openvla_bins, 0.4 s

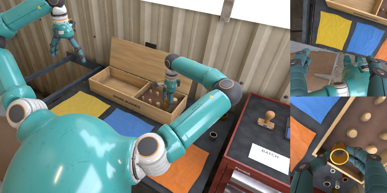R 117 30 1063, -2 79 62, -13 -62 78, 33, tips 0 -25 146, 12 23 146, -12 26 147. L -328 -173 896, -2 78 62, 93 24 -27, 126, tips 0 75 145, 12 -74 147, -12 -74 147. Base. Camera 789, 2 -78 -62

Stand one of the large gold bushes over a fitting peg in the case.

128 133 132 128 128 128 37 128 128 128 128 128 128 128 128 128 128 128 128 128 128 128 255 128 128 128 128 128 128 128 128 128 128 128 128
